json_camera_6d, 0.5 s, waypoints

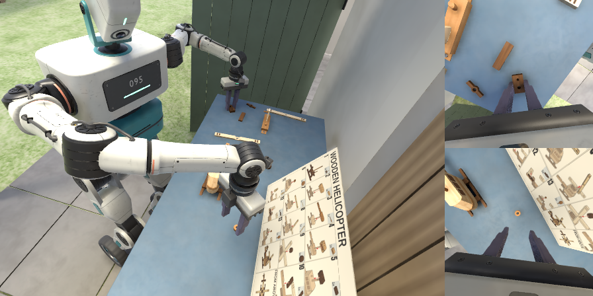R 30 209 691, -10 72 69, 57 61 -55, 57. L 43 -213 1265, -11 71 69, -91 20 -35, 27. Base. Camera 733, 11 -71 -69
{"right": {"position": [0.030, 0.209, 0.691], "rotation": [0.816, -0.335, 0.470, 0.568, 0.613, -0.549], "gripper": 0.057}, "left": {"position": [0.043, -0.213, 1.265], "rotation": [0.393, 0.672, -0.628, -0.913, 0.204, -0.353], "gripper": 0.027}, "base": [0.000, 0.000, 0.000]}

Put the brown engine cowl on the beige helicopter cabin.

{"right": {"position": [0.030, 0.209, 0.691], "rotation": [0.813, -0.340, 0.473, 0.573, 0.612, -0.545], "gripper": 0.057}, "left": {"position": [0.046, -0.234, 1.226], "rotation": [0.207, 0.699, -0.685, -0.972, 0.070, -0.223], "gripper": 0.000}, "base": [0.000, 0.000, 0.000]}
